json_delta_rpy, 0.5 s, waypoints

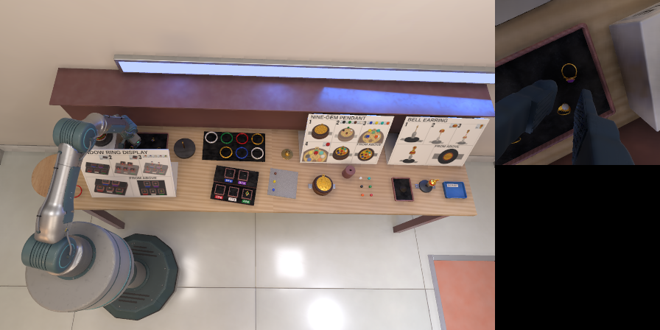R 649 -13 51, 13 21 -97, 53 81 24, 24. Base. Camera -13 -637 1630, 36 0 -93, 11 -99 4

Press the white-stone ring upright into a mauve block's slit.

{"arm": {"position": {"x": 8.5, "y": -1.0, "z": -3.9}, "rotation": {"roll": 0.1, "pitch": 0.0, "yaw": -0.2}}, "base": {"forward": 0.2, "left": 0.0, "turn_left": 0.0}}
